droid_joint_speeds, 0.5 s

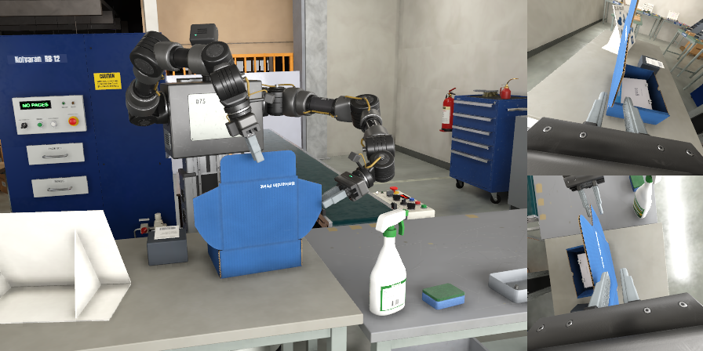R joints 121 3 -129 62 -45 51 -99, 653 -40 393, 2 34 -94, 100 -8 -1, 20. L joints 87 37 -113 67 -14 58 -119, 630 170 234, -8 -90 -42, -100 8 1, 30. Torso joints 703. Base. Camera 1788 -453 626, -91 34 -23, 36 93 -3

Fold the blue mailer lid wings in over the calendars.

[0.00, -0.01, 0.00, 0.00, 0.00, 0.00, 0.00, 0.48, -0.02, -0.09, 0.07, 0.12, 0.01, -0.22, 0.07, 1.00, 0.000, 0.000, 0.000, 0.000]
